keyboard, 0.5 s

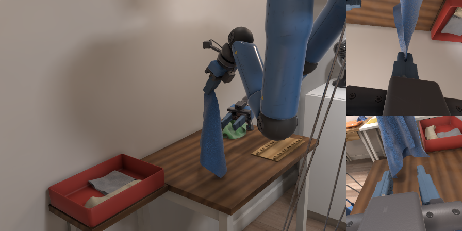R 187 555 1453, -58 19 -79, -80 0 60, 44. L 101 376 1330, -42 81 41, -73 -4 -68, 2. Base. Camera 702, -2 33 94, 100 5 0

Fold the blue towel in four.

R> d15 r11 s16 k1 q3 x3 L> d27 r12 s15 k1 e2 j2
